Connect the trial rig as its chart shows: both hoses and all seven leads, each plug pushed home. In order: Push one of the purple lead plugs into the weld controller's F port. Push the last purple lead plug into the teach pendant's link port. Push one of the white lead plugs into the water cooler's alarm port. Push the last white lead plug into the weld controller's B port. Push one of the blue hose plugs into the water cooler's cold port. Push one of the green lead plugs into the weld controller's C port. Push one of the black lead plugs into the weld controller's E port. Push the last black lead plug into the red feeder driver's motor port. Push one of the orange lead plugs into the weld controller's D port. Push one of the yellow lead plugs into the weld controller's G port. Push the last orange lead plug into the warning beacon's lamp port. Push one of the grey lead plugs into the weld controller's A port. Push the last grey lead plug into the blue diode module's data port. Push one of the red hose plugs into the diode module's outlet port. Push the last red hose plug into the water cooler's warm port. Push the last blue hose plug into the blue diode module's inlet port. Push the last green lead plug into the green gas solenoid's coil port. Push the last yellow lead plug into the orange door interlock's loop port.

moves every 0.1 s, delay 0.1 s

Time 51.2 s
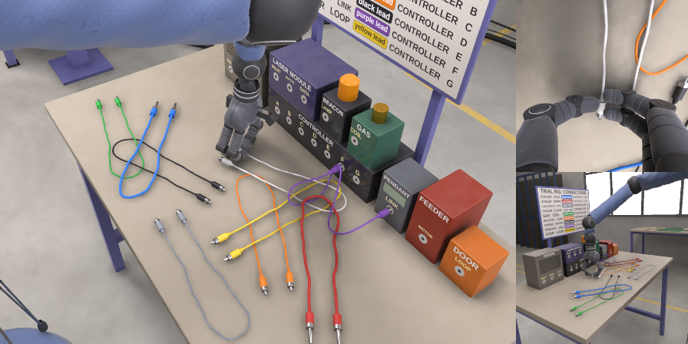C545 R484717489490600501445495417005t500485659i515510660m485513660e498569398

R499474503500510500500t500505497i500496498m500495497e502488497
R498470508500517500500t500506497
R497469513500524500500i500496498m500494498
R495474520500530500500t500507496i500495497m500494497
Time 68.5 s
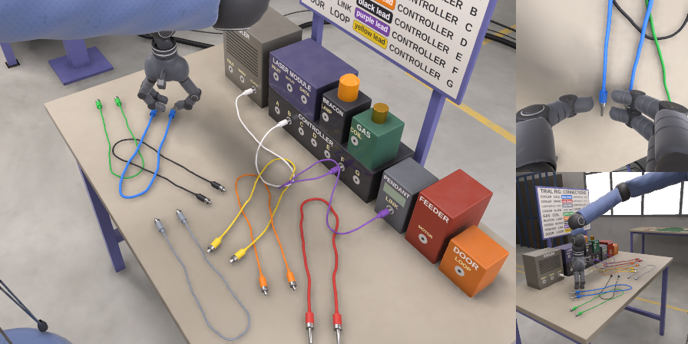C545 R437712526496600509401495509024t500476658i515522660m485523660e484582429

hold
hold
hold
R499500500
R499502500
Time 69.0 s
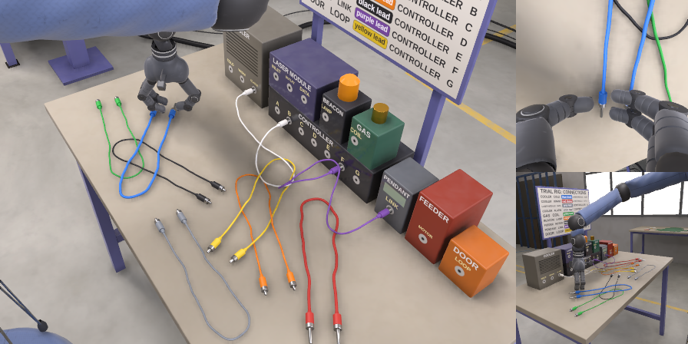C545 R436712526496599509401495509024t500476658i515522660m485523660e484582429

R499503500
R499504500
R499504499501501500500e499502501
R499503499
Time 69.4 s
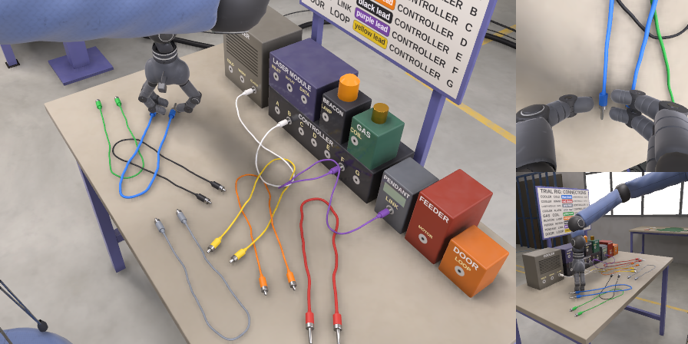C545 R436714526496599509401495509024t500476658i515522660m485523660e484583429

R499503500
R498504500
R498504500
R499504500
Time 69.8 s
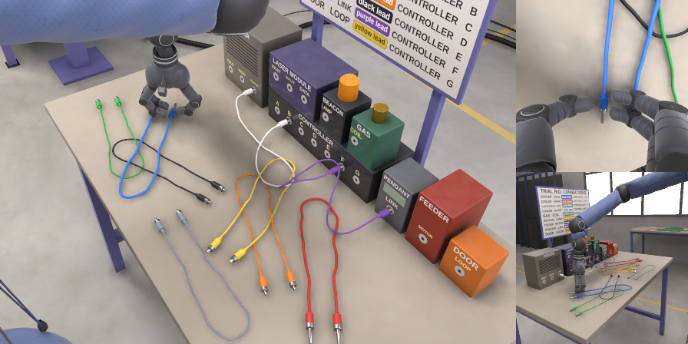C545 R436716526496599510401495510024t500476658i515522660m485523660e483584429

R499504499
R499504499
R499503500
hold
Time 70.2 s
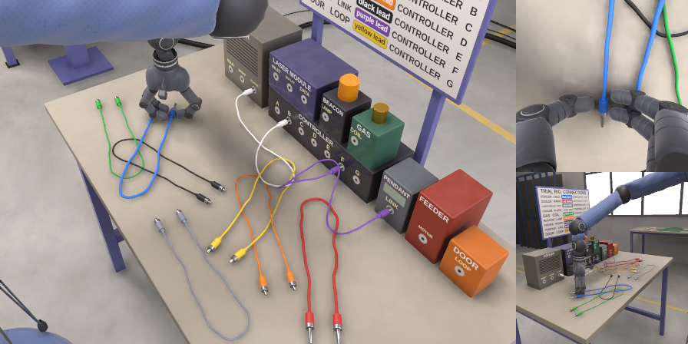C545 R436719526496599510401495510024t500476658i515522660m485523660e483586429

hold
hold
Rt500506501i500495500m500496501
hold
Rt500505500i500495500m500495500
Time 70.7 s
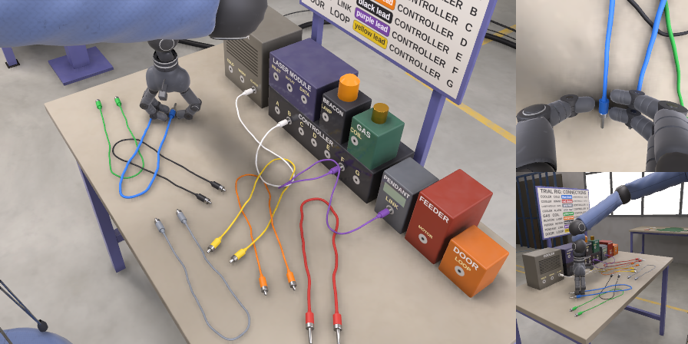C545 R436719526496599510401495510017t500480659i515519660m485520660e483586429

Rt500503500i500495500m500494500
Rt500503500i500495500m500498500
Rt500503500i500495500m500501500
Rt500498500i500495500
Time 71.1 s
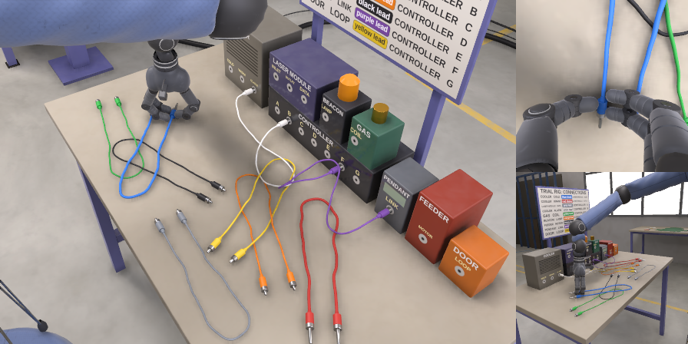C545 R436719526496599510401495510009t500484659i515514660m485517660e483586429

Ri500495500
Ri500494500
Ri500494500
Ri500494500
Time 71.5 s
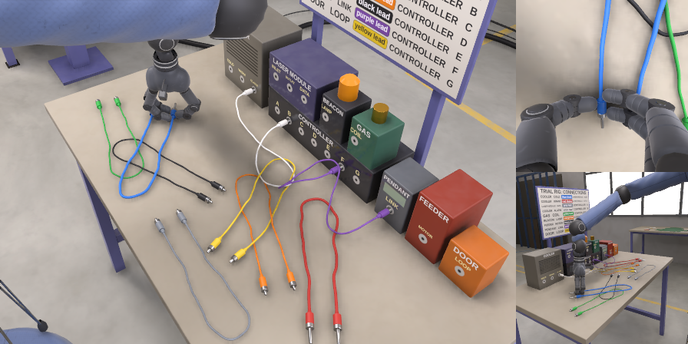C545 R436719526496599510401495510010t500481659i515508661m485518660e483586429

Rt500505498i500498498m500497499
Ri500498498m500496499
hold
Rt500504498
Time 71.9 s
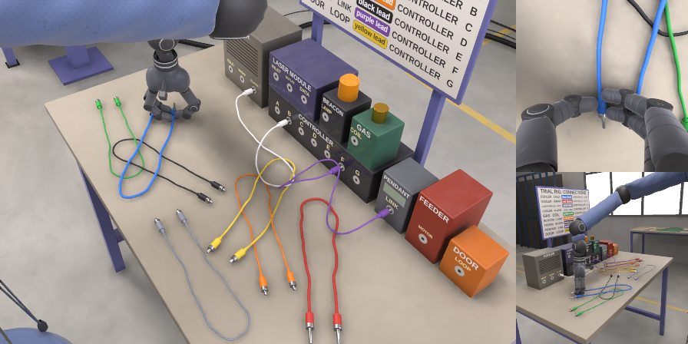C545 R436719526496599510401495510008t500482659i515508661m485517660e483586429

Ri500497498
hold
hold
hold
Rt500501499i500502499m500500499
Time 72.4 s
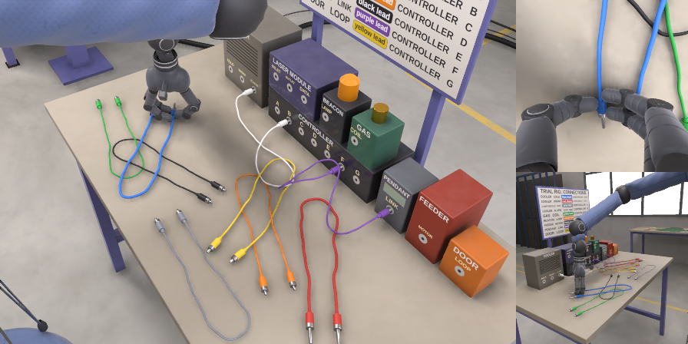C545 R436719526496599510401495510007t500483659i515508661m485517660e483586429

Rt500496500i500510499m500503499
Rt500494500m500505500
Rt500494500i500512500m500505500
Ri500507500
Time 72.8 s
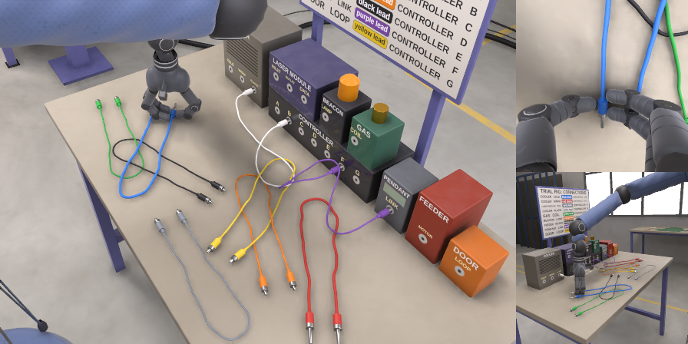C545 R436719526496599510401495510020t500477658i515518660m485521660e483586429

hold
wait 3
R499498499
R499494499
R499490500
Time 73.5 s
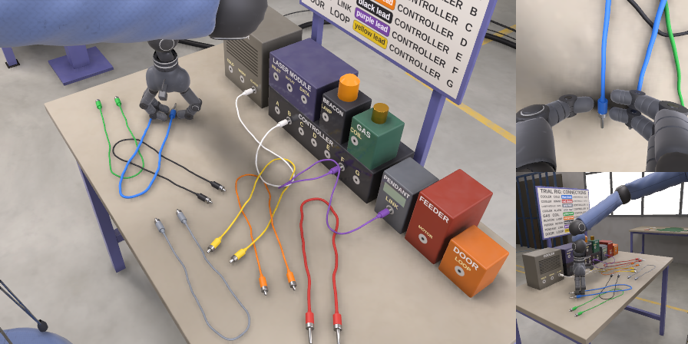C545 R436719526496599510401495510024t500476658i515522660m485522660e483585429

R499487500
R498486500
R498487501
R499490501
